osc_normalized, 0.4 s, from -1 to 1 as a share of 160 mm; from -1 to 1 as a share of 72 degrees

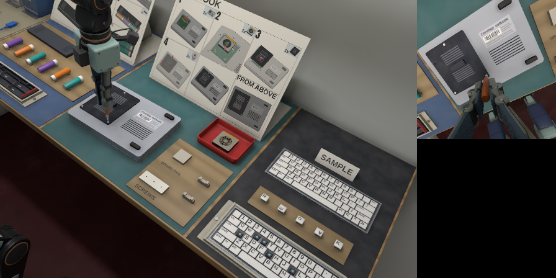R 461 -13 110, -1 2 -100, -21 -98 -1, 11. Base. Camera 21 -596 739, 59 35 -73, 59 -80 9

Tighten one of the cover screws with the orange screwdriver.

[0.009, 0.010, -0.001, -0.004, 0.005, -0.650, 0.91, 0.000, 0.000, 0.000]
